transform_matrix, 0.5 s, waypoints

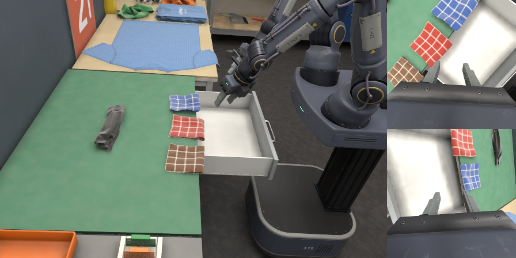R 426 -81 869, 54 33 -77, 83 -9 55, 50. L 490 121 871, 33 -26 -91, -80 -58 -12, 50. Base. Camera 637 1030 1443, -4 -79 -61, -100 -1 7
right matrix: -0.110 0.832 0.543 0.426 0.938 -0.094 0.334 -0.081 0.329 0.546 -0.770 0.869; gripper: 0.050
left matrix: 0.497 -0.804 0.327 0.490 -0.768 -0.583 -0.264 0.121 0.403 -0.120 -0.907 0.871; gripper: 0.050
base: 0.000 0.000 0.000

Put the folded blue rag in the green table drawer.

right matrix: -0.111 0.832 0.544 0.426 0.938 -0.093 0.334 -0.081 0.328 0.547 -0.770 0.870
left matrix: 0.497 -0.803 0.328 0.490 -0.768 -0.583 -0.264 0.121 0.403 -0.121 -0.907 0.871
base: 0.056 -0.084 -0.003
